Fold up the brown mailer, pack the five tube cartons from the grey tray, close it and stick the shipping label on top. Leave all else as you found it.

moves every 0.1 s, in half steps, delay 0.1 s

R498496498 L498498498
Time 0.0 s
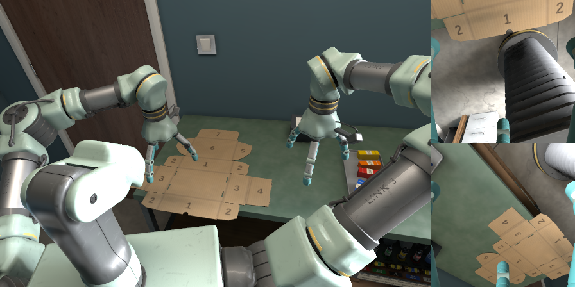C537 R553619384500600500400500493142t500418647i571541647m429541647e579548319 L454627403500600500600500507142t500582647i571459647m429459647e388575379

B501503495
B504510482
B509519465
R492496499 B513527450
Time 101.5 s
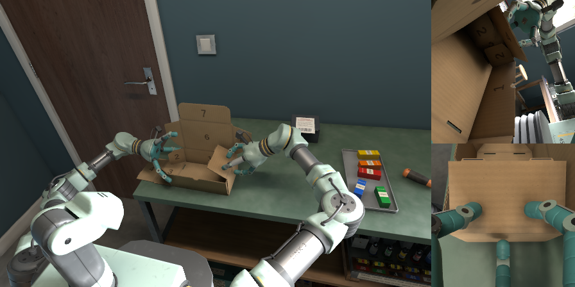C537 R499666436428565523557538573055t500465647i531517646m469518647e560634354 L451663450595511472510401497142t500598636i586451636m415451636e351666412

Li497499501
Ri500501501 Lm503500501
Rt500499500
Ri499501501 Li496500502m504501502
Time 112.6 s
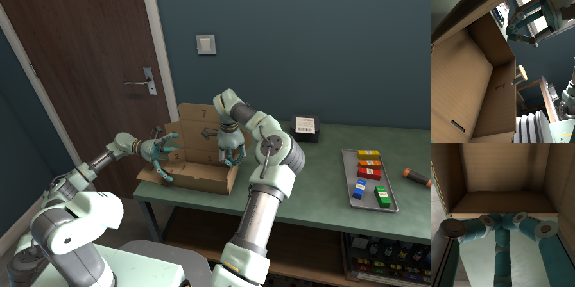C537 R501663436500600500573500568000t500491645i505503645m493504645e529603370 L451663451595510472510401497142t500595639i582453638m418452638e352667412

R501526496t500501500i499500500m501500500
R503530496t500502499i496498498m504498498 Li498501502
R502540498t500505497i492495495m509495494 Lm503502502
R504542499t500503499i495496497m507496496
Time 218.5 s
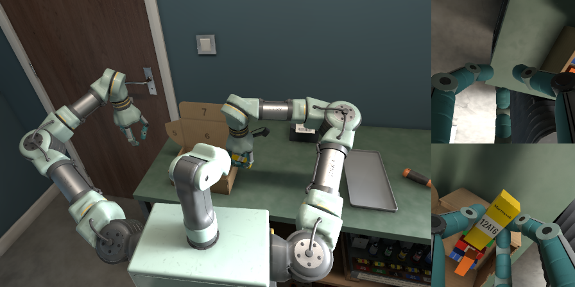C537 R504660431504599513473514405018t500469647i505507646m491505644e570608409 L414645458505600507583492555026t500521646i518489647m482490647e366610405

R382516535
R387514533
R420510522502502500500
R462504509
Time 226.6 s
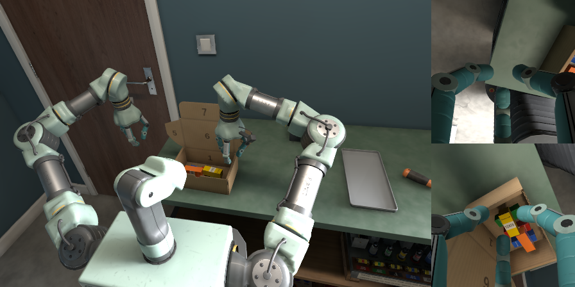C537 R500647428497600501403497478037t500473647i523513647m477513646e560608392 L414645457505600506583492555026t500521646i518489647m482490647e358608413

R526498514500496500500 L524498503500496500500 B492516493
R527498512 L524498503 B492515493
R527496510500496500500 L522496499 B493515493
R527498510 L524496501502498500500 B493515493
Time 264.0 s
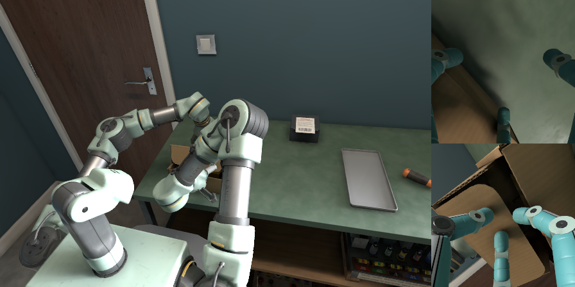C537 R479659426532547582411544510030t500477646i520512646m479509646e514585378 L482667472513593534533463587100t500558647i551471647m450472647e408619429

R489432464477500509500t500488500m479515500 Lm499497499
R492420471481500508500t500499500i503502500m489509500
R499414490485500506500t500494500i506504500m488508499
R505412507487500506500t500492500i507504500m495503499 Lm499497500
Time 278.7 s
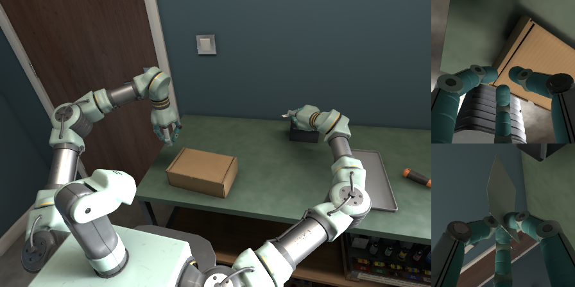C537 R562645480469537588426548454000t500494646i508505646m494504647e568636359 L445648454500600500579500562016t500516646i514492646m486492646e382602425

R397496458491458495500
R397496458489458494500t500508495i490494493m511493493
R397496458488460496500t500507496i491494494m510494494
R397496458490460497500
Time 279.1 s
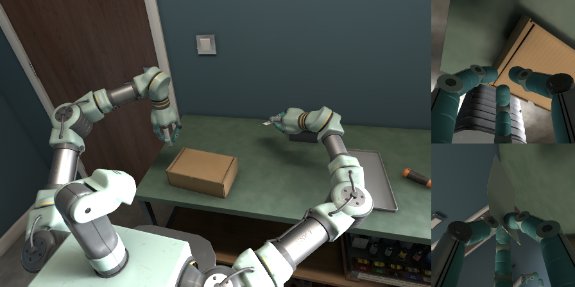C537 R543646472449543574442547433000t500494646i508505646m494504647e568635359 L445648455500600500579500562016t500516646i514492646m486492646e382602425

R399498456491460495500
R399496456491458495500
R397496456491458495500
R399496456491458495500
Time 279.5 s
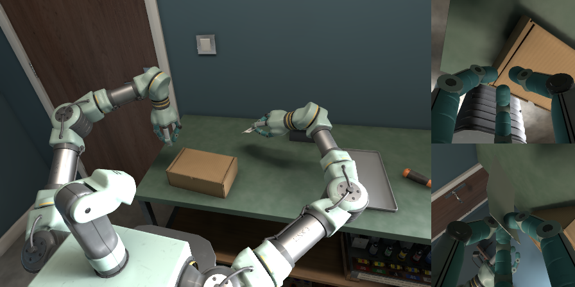C537 R522646463432550553466543416000t500494646i508505646m494504647e565633363 L445648455500600500579500562016t500516646i514492646m486492646e382602425

R397496456491460495500
R399496454491460495500
R397498454491460495500
R399498454489458494500
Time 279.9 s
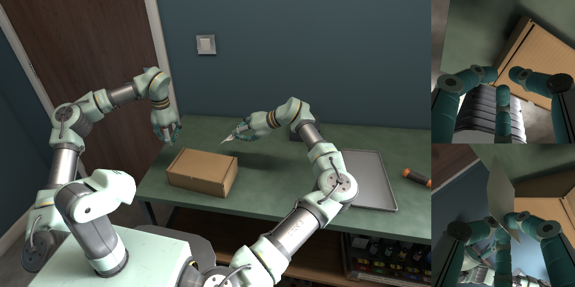C537 R503646454422555531490538408000t500494646i508505646m494504647e560630369 L445648455500600500579500562016t500516646i514492646m486492646e382602425

R399498454489458494500e453478548
R399496454491460495500
R399496454490460497500
R424500466492470497500
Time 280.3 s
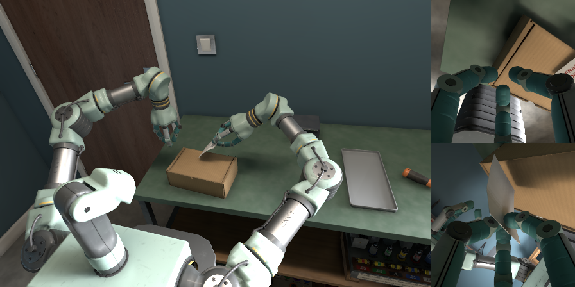C537 R484646445419559507516532407000t500494646i508505646m494504647e552626377 L445647455500600500579500562016t500516646i514492646m486492646e382601425

R458498482
hold
hold
R501498496
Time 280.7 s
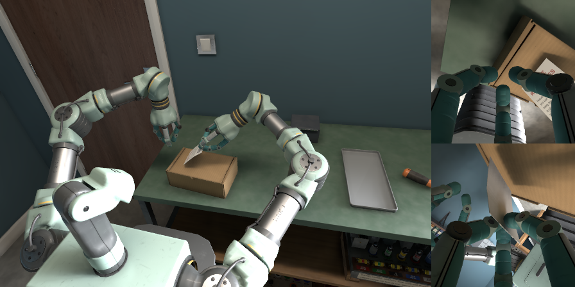C537 R477646442420560497525529408000t500494646i508505646m494504647e549626379 L445648455500600500579500562016t500516646i514492646m486492646e382601425

L501498496
R503510496 L520510489
R505524495 L550526476
R511536491 L573540467
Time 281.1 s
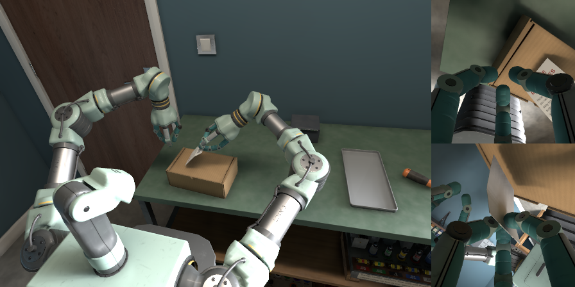C537 R477647442420560497525530408000t500494646i508505646m494504647e550627379 L447649454500600500578500562016t500516646i514492646m486492646e384603426

R517538490 L583546465
R520536489 L579552466
R520536489 L571560469
R517538490 L548552476
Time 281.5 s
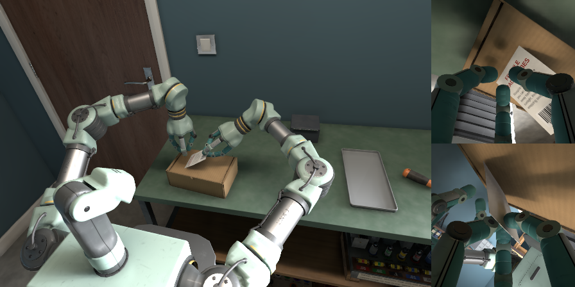C537 R480654440420559497525530408000t500494646i508505646m494504647e553632377 L462658448500600500579500562016t500516646i514492646m486492646e396608428

R517538490 L522538487
R511528493 L503522496
L496518497
L496512497
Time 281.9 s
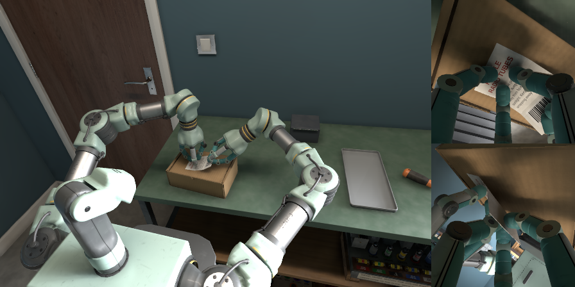C537 R483661439420559497525530408000t500494646i508505646m494504647e555635375 L467665446500600500579500562016t500516646i514492646m486492646e398612429

hold
R498498498 Lt500500501
Li499501499m501501499
Lt500497499i495503498m505503498
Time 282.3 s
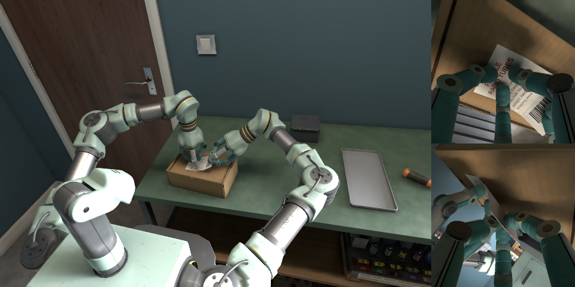C537 R483661439420560497525530408000t500494646i508504646m494504647e555635375 L466665446501600501579499562015t500516646i514492646m486492646e398612429

Li494504497m506503497
Lt500502501i501499501m499499501
Lt500503502i504498502m496498502
R500498498
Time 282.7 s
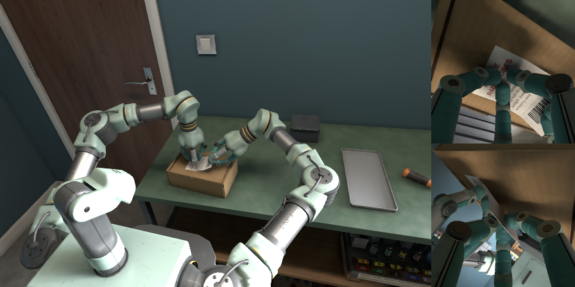C537 R483661439420559497525529408000t500494646i508505646m494504647e555635375 L467666446501600501579499562008t500513645i509494644m491494644e398612429

Lt500504502
Lt500504502
Li503498501m498499501
Lt500504503i503498502m498498501
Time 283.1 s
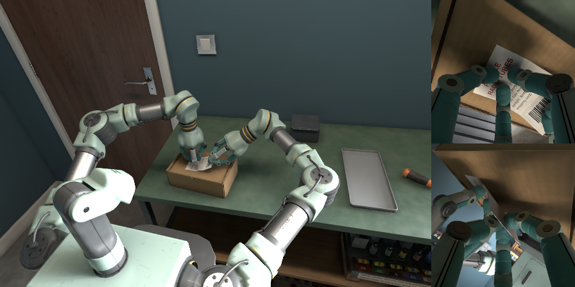C537 R484661439420559497525530408000t500494646i508504646m494504647e555635375 L467665446501600501579499562013t500515646i513493646m487493646e398612429

Li503498502
Rt500505497i494497496m507496496 Lt500505503i503498502m498498501
Rt500501499i498499499m502499499 Lm499500501
Rt500499500i501500500m499501500
Rt500498500i502501500m498501500 Li503498502
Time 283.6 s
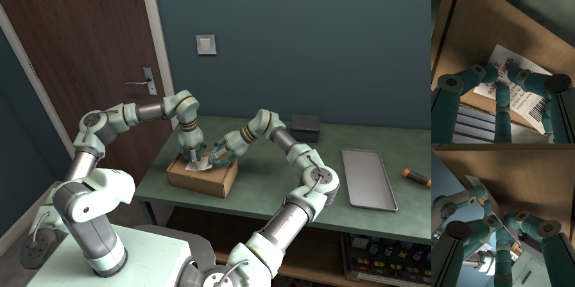C537 R484661439420559497525530408001t500493647i509505647m493504647e555635375 L467665446501600501579499562015t500515646i513493646m486492647e398612429

Rt500497500i503502500m497502500 L496510499t500506503m500501500
Rt500494500i505503500m495503500 Li503497502
Rt500492500i507504500m493504500
Ri507504499
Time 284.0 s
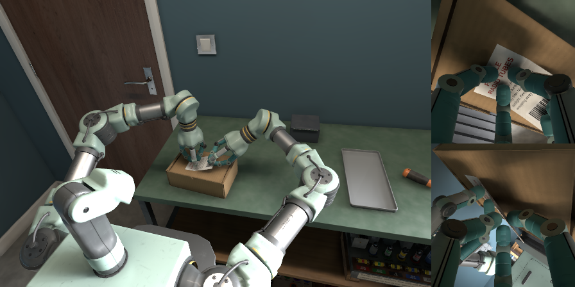C537 R484661439420560497525530408010t500488647i513507647m490506647e555635375 L466665446501600501579499562015t500515647i513493647m486492647e398612429

Ri505504499 Lt500507502
Ri504503499
Ri503503500
Lm500499500
hold
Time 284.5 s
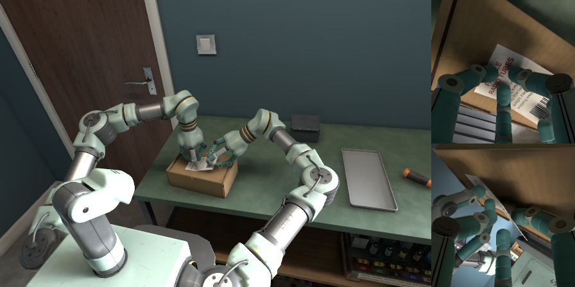C537 R483661439420559497525530408020t500483646i517510646m485509647e555635375 L466665446501600501579499562015t500516646i513493647m486493647e398612429

Ri502502501 Li504496502
Lm500499500
Lt500507503
R504498497i502502502 Li504495502
R521496491
R537496483
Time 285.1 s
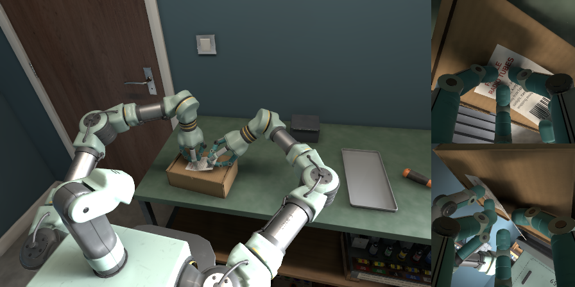C537 R484661439420560497525530408020t500483646i517510646m485509647e556635375 L466665446500600501579499562015t500515646i514493646m486492647e398612429

R547494478i501501501
R554488477t500493500i506504500m495503500
R568470471t500489500i509505500m491505500
R583456467t500490500i510505499 L500504498
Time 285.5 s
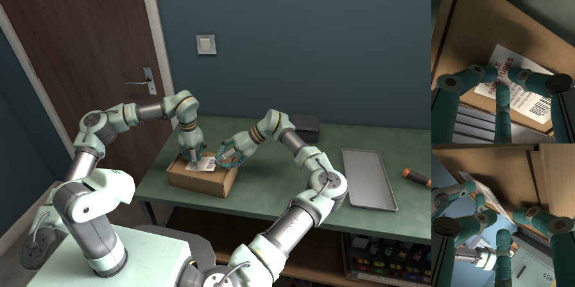C537 R493660435420560497525530408026t500480647i520512647m483510647e561634369 L466665446500600501579499562016t500515646i514492646m486492647e398612429

R592444462i503501499 L509486495t500508504
R592444462i499499499 L522472489
R592442460 L539466483i500499500
R582446463 L550474476t500496498i498503499
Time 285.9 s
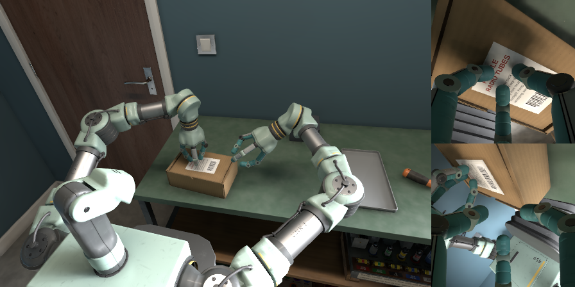C537 R511650429420559497525530408040t500472647i525515646m476514647e566629360 L469663445500600500579500562024t500522650i517488648m486492647e402610427

R550464474 L554496475t500494497i497503499e558508490
R518484488 L545516478t500494497i498503499e549522496
L526524487
L509522495
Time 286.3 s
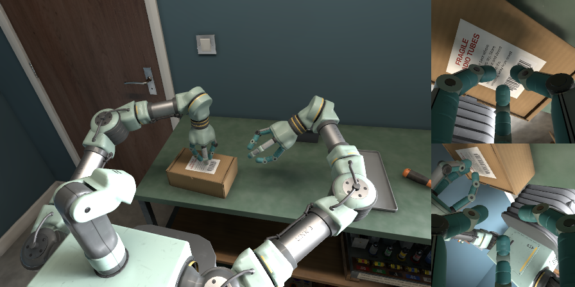C537 R520645425420559497525530408040t500472647i525514646m476514647e567626358 L479663441500600500579500562017t500517647i515491647m486492647e410612426

L500518498
L499516496
hold
hold
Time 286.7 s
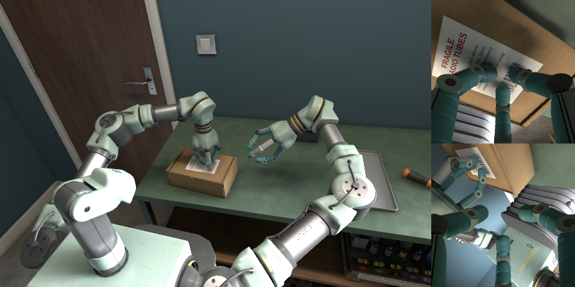C537 R519645425420560497525530408040t500472647i525514646m476514647e567626358 L480665441500600501579499562017t500516646i514492647m486492647e410613427

L498510498i499500500
hold
hold
Rt500495500i504502500m495503500 L488472500t500508501i506497500m494497500
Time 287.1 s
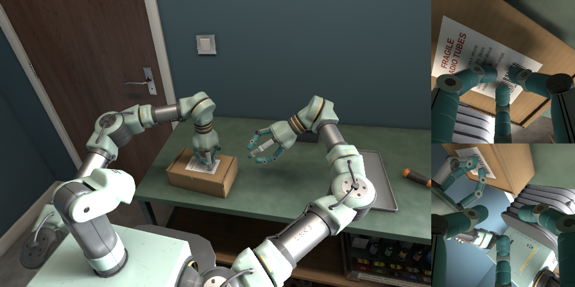C537 R520645425420559497525530408040t500472647i525514646m476514647e567626358 L480665441500600501578499562016t500515646i514492646m486491647e410613427

L473440506t500518501i515492500m485492500
Rm496502500 L441424520t500519500i516491500m484492500
L413438529t500511499i511494500m490494500
L394454536t500503499i504497500m496498500
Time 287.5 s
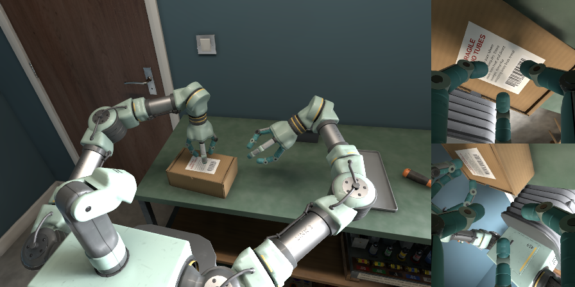C537 R520645425420559497525530408049t500467647i528516646m472516647e567626358 L474656443500600500579500562047t500533647i527485646m473485647e407608425

L392460540t500499500
L392462540
L394462540
L394462538
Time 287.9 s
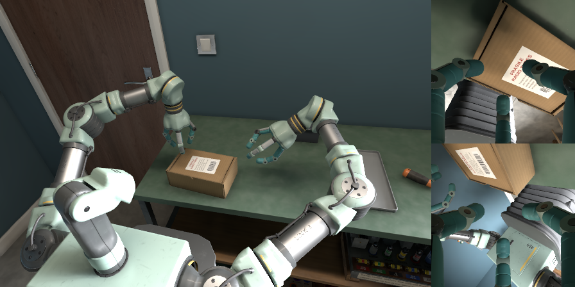C537 R520645425420559497525530408050t500467647i528516646m472516647e567626358 L452648452500600500579500562050t500533647i529483646m471484647e387602425

L394460538
L394462538
L398464537
L430476525
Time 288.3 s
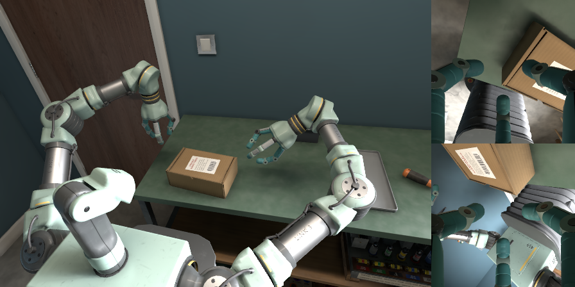C537 R520645425420559497525530408050t500467647i528516646m472516647e567626358 L433642459500600500579500562050t500533647i529483646m471484647e374598422

L466486512
hold
L500498498
hold
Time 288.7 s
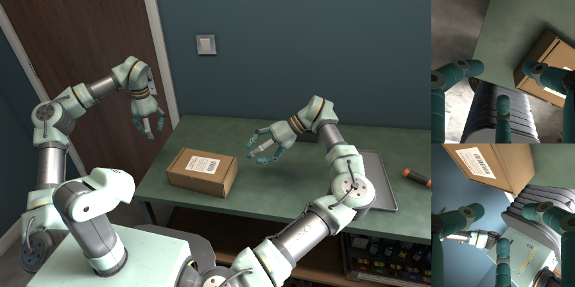C537 R519645425420559497525530408050t500467647i528516646m472516647e567626358 L429640461500600500579500562050t500533647i529483646m471484647e372597421

hold
hold
hold
hold
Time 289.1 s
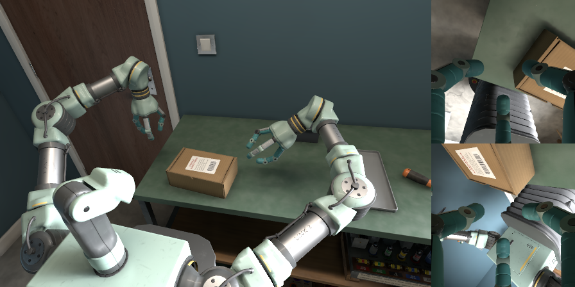C537 R519645425420560497525530408050t500467647i528516646m472516647e567626358 L429640461500600500579500562050t500533647i529483646m471484647e372597421

hold
hold
hold
hold
